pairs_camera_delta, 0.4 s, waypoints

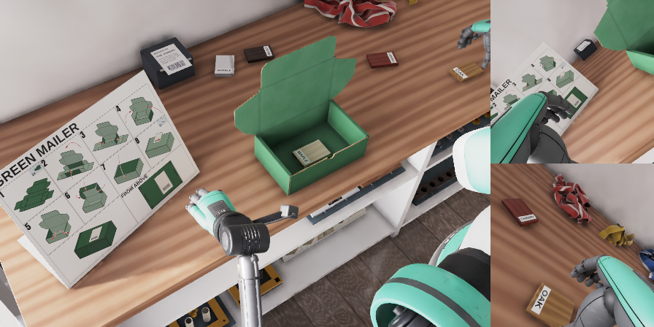R 662 -318 1528, 0 62 78, -46 -69 55, 80, tips 15 -1 124, 21 94 125, 4 94 125, -13 94 122, -27 92 108. L -56 120 1077, -12 45 89, 45 82 -35, 79, tips 15 0 124, 21 -94 125, 4 -94 125, -12 -95 122, -28 -96 107. Base. Camera 1924, -1 -62 -78

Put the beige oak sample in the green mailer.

R: position x=-1 y=+39 z=+49 rotation rx=+0.1 ry=+0.0 rz=-0.6 grip=+1 thumb thumb_x=+0 thumb_y=+0 thumb_z=+0 index index_x=+0 index_y=+0 index_z=+0 middle middle_x=+0 middle_y=+0 middle_z=+0 ring ring_x=+0 ring_y=+0 ring_z=+0 little little_x=-1 little_y=+3 little_z=-1 | L: position x=+0 y=+0 z=+0 grip=+1 thumb thumb_x=+0 thumb_y=+0 thumb_z=+0 index index_x=+0 index_y=+0 index_z=+0 middle middle_x=+0 middle_y=+0 middle_z=+0 ring ring_x=+0 ring_y=+0 ring_z=+0 little little_x=+0 little_y=+0 little_z=+0
